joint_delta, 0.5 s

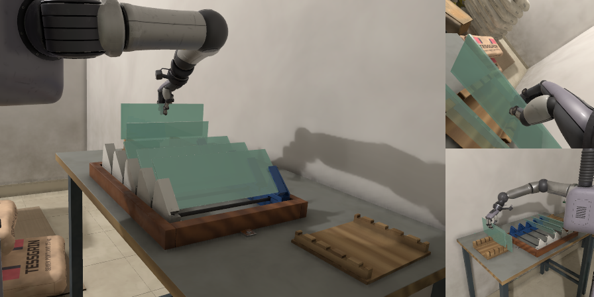R joints 97 25 74 79 -68 -41 -22, 562 55 949, 1 2 -100, 39 92 3, 0, tips 14 33 103, 20 44 105, 5 44 105, -9 35 48. Torso joints 783. Base. Camera -372 -753 1113, 83 51 -22, 54 -84 7

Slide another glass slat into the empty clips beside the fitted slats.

R550502511504527454512500t507543465i493474483m498477483r500501499 B500500500
